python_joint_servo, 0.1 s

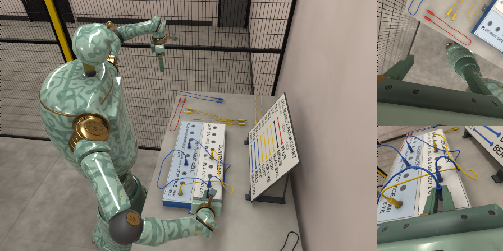R joints 59 67 -91 86 -34 53 -125, 441 -278 81, 22 86 -47, 97 -25 0, 12. L joints -9 89 36 127 157 -139 92, 301 407 326, 0 0 -100, 0 -100 0, 110. Torso joints 409. Base. Camera 309 -888 1024, 7 74 -67, 99 -12 -2
right.servo_j([1.036, 1.175, -1.594, 1.495, -0.587, 0.927, -2.188])
right.gripper.move(0.012)
left.servo_j([-0.163, 1.559, 0.629, 2.210, 2.734, -2.426, 1.602])
left.gripper.move(0.110)
torso.move(0.409)
base.move(0.000, 0.000, 0.000)

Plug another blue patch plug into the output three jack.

right.servo_j([1.034, 1.172, -1.595, 1.491, -0.588, 0.922, -2.188])
right.gripper.move(0.000)
left.servo_j([-0.164, 1.562, 0.628, 2.208, 2.731, -2.421, 1.597])
